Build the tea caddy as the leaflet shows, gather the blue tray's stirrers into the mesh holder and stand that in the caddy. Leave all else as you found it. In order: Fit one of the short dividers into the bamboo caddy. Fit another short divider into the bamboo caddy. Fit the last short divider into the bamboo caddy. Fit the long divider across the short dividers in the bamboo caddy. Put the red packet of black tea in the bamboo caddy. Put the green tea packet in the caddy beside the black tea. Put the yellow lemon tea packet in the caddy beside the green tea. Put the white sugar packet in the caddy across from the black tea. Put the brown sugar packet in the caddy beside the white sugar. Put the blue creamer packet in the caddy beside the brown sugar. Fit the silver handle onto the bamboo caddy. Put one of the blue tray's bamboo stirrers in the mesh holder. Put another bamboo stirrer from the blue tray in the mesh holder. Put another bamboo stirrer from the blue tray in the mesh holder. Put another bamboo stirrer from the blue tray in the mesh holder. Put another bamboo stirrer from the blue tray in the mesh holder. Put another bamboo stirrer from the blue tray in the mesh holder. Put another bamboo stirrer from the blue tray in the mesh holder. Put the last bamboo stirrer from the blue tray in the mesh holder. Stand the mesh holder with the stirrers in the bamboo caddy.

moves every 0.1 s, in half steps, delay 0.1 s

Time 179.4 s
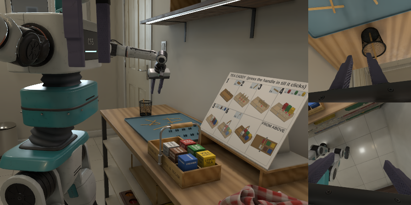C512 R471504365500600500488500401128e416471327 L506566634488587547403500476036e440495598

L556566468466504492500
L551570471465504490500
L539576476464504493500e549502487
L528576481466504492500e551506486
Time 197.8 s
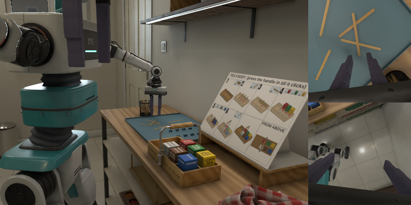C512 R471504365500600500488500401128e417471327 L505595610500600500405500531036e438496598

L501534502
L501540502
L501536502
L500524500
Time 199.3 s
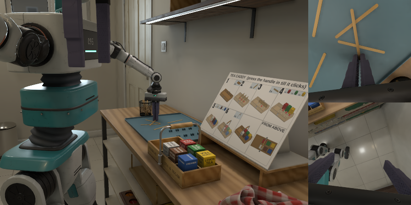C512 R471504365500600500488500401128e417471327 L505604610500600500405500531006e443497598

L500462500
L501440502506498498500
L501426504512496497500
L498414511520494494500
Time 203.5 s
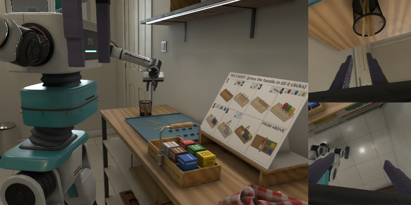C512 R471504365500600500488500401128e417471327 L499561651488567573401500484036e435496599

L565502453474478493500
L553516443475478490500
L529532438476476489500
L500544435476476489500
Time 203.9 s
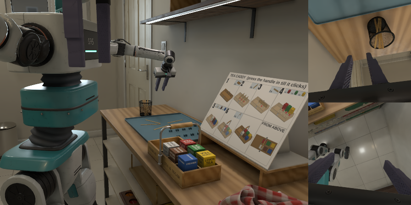C512 R472504365500600500488500401128e417471327 L513561641480582554406500466036e452494596

L476550439475476488500
L461552444474476486500
L454552452474476486500
L450550457476478485500
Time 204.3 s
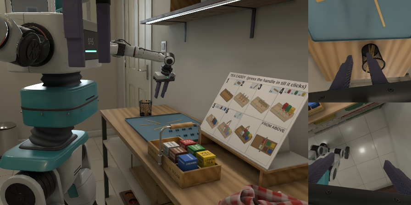C512 R471504365500600500488500401128e417471327 L509572627480592534414500449036e449495597

L447550460476478482500
Re500500500 L448552465476476482500e425508506
L450554468478476481500
L459554470480478480500
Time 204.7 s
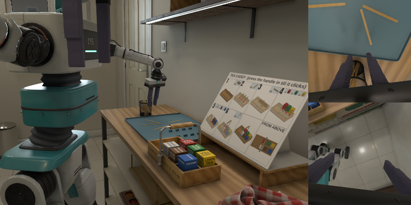C512 R471504365500600500488500401128e417471327 L497583618488598514425500434036e434496599

L467548479483482485500
L482538488488486489500
L492522496494492494500
hold
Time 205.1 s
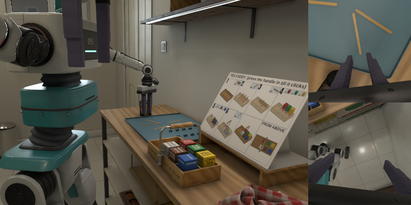C512 R471504365500600500488500401128e417471327 L490594613499600500435500424036e423497598

hold
hold
L500516500500502500484
L500534500
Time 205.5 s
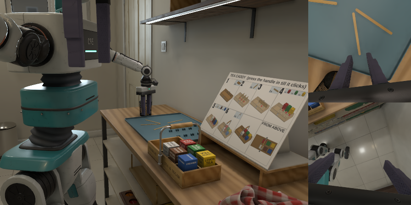C512 R471504365500600500488500401128e417471327 L490595613500600500436500423036e423497598

L500540500
L500536500
L500524500
L500514500
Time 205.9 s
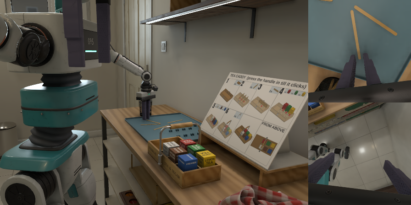C512 R471504365500600500488500401128e417471327 L490603613499600500435500424020e427497599

hold
hold
L500502500500500500480
hold
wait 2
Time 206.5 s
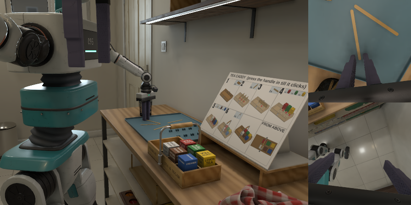C512 R471504365500600500488500401128e417471327 L490604613500600500435500424020e428497599

hold
hold
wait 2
L500484500
L500464500
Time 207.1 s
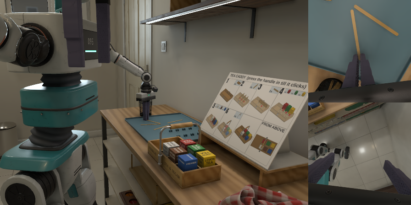C512 R471504365500600500488500401128e417471327 L490604613500600500435500424006e428497599

L501444502502502503500e477502498
L499432503508506509500e484506498
L502426511515512516500
L509424518519516521500
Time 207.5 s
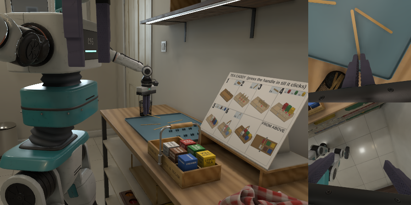C512 R471504365500600500488500401128e417471327 L490593613497600503433500425006e424497598

L515426523523516523500
L521430532524516522500
L525434541524516522500
L528436546524518522500
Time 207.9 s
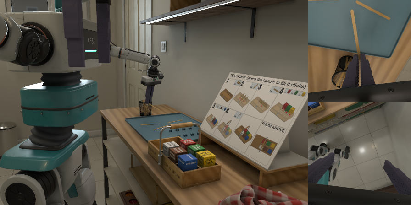C512 R471504365500600500488500401128e417471327 L493576619483596520425501434006e431495599

L527438552526518521500
L524440558528516517500
L517444566527516516500
L507448569528518517500
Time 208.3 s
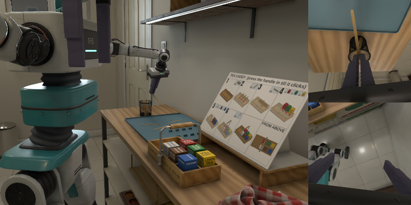C512 R471504365500600500488500401128e417471327 L500560632472585544416500446006e445494597

L492454572530518516500
L478458572530518513500
L463464568529518512500
L450474562529518512500
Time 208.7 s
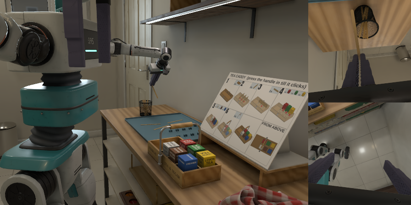C512 R472504365500600500488500401128e417471327 L498551646470572562410500456006e444494598

L440494551530516513500e440506504
L444518539529516512500e448506501
L468552514519510507500e483502499
L494584492507504503500e522500497
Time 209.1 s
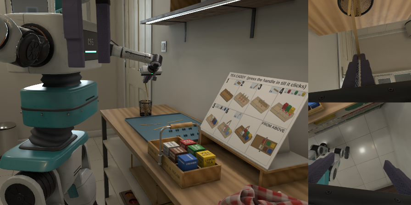C512 R471504365500600500488500401128e417471327 L485551658474551582405500469006e431495599

L507594481e544504497
L507588481
L503568486
L502546492
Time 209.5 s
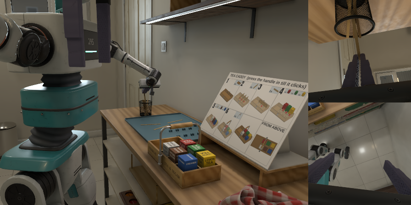C512 R472504365500600500488500401128e417471327 L486569655474549583405500470006e439496598

L501522494
hold
L500500500
hold
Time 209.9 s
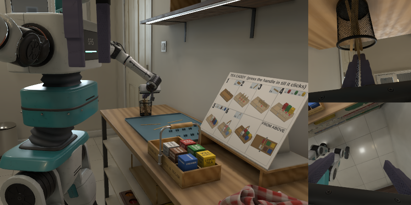C512 R471504365500600500488500401128e417471327 L486575654474550583405500470006e443497598

hold
L500500500500500500514
hold
hold
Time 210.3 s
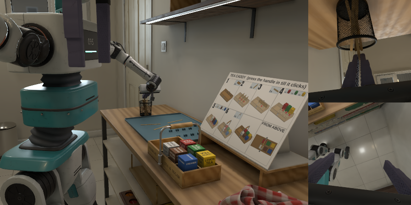C512 R471504365500600500488500401128e417471327 L486575654474550583405500470006e443497598

hold
hold
hold
L500482500500502500516
L502462499497504499500
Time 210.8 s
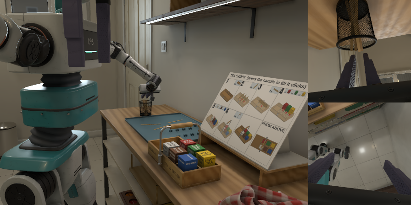C512 R471504365500600500488500401128e417471327 L486575654474550583405500470020e443497598

L504442492488512496500
Re500498500 L508428483479522494500e404494503
L510430465475526495500
L515442447474528498500
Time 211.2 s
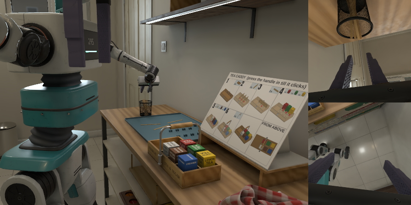C512 R472504365500600500488500401128e417471327 L487563652483558580402500480036e429495599

L523460430476528499500
L531480417476526499500
L536498414474526500500
L539510414474528500500e502510499
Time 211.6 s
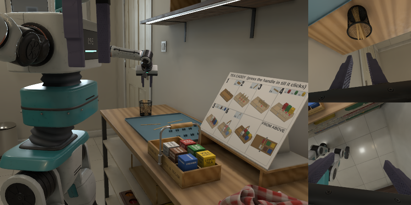C512 R471504365500600500488500401128e417471327 L492553637501572569400500501036e417495598

L543518416473528503500
L544526418474526505500
L545532420476526507500
L545536423474528508500
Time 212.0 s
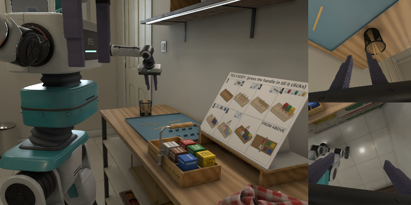C512 R471504365500600500488500401128e417471327 L501557618512585552402500522036e420496598

L545540427474528508500
L545546430475526509500
L544552433476526511500
L540556437476528511500
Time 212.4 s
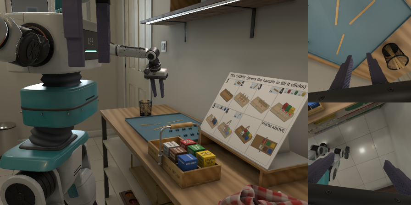C512 R471504365500600500488500401128e417471327 L511566601514594532409500542036e429495599

L536564445477528513500
L531570453480528513500
L525576462480526513500
L517576472481526515500
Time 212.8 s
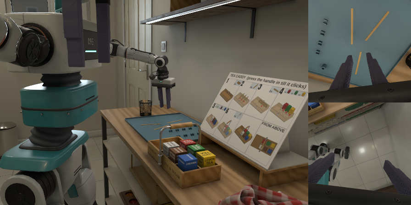C512 R471504365500600500488500401128e417471327 L520582588508599511422499562036e446496597

L508562483484520513500
L502544492490514507500
L499522498495508503500
hold
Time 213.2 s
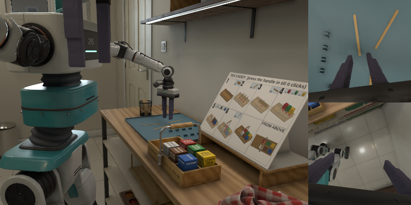C512 R472504365500600500488500401128e417471327 L522595584500600500431500573036e454497595

hold
hold
L505514504500500500484
L509528506e518500495
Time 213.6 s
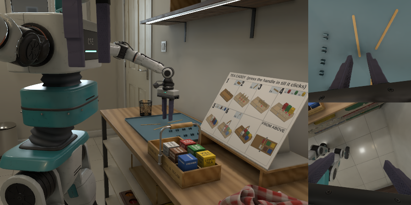C512 R471504365500600500488500401128e417471327 L522596585500600500432500573036e454498595

L505538504e522502493
L503540501
L500530500
L500514500
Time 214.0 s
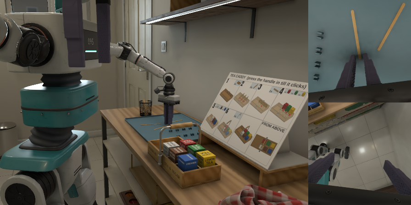C512 R471504365500600500488500401128e417471327 L523603585500600500432500573020e458498594

L500504500
hold
hold
L500502500500500500480
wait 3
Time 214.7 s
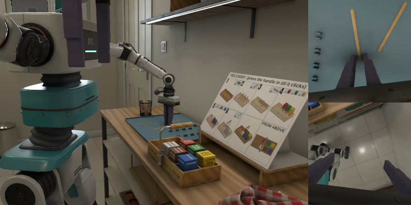C512 R471504365500600500488500401128e417471327 L523604585500600500432500573020e459499593

hold
hold
hold
hold
L500484500
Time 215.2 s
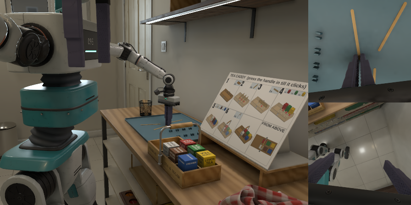C512 R471504365500600500488500401128e417471327 L523604585500600500432500573006e459499593

L500464500
L499444503502496496500
L497430507507492493500
L489420519514488488500
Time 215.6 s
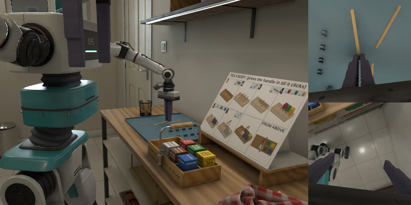C512 R472504365500600500488500401128e417471327 L523595586502600502430500571006e455497595

L481418537518482483500
L473422549519478482500
L466428558522478483500
L465432566523478485500
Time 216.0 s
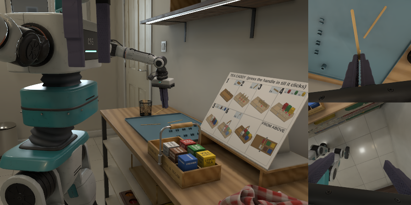C512 R471504365500600500488500401128e417471327 L518577594514598517421501561006e439495598

L464436569524478486500e434508498
L462440573524478486500
L461442576526478488500
L461444579526478488500
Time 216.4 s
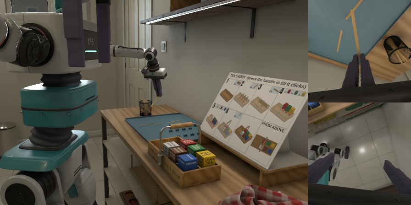C512 R471504365500600500488500401128e417471327 L510563610520591537412501547006e424496598

L462446580527478490500
L461448583528476491500e467508493
L462450585528476491500
L464454586528478491500
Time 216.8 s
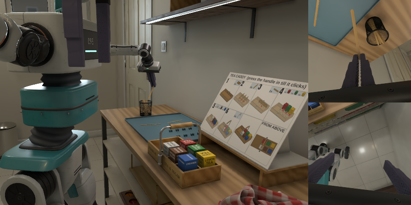C512 R471504365500600500488500401128e417471327 L501550628519579558405500530006e414497597

L463460589529478493500
L462470592530478495500
L465486592529478497500e497500499
L473520578529478497500
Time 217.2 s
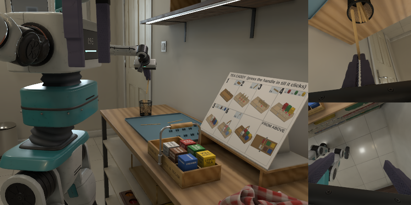C512 R471504365500600500488500401128e416471327 L493543649511564576401500514006e410496596

L480554556528480498500
L488580522519488500500
L497596492507494500500
L500596481
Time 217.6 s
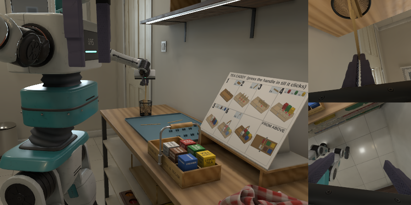C512 R471504365500600500488500401128e417471327 L489559658501549587400500501006e419495598

Re500498500 L501588480e541508504
L500568486
L501546490
L498524494
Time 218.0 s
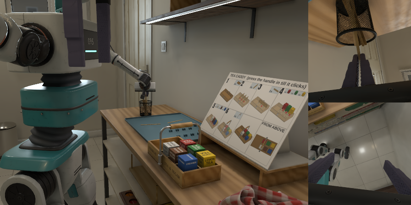C512 R471504365500600500488500401128e416471327 L489573655501549587400500501006e426496599

hold
hold
hold
L500500500500500500514
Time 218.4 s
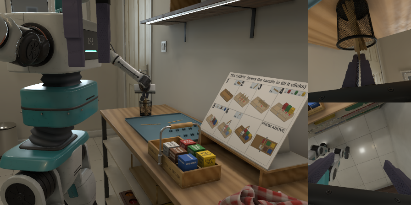C512 R471504365500600500488500401128e416471327 L489575654501550587400500501006e428496599

hold
hold
hold
hold
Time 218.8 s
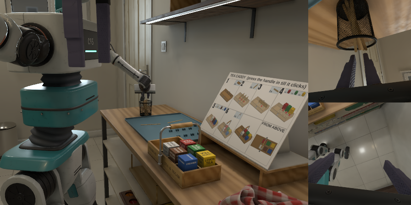C512 R471504365500600500488500401128e416471327 L489575654501550587400500501020e428496599

hold
L500484500500500500516
L501464497497502499500
L503446493488510501500
L506436487479518502500
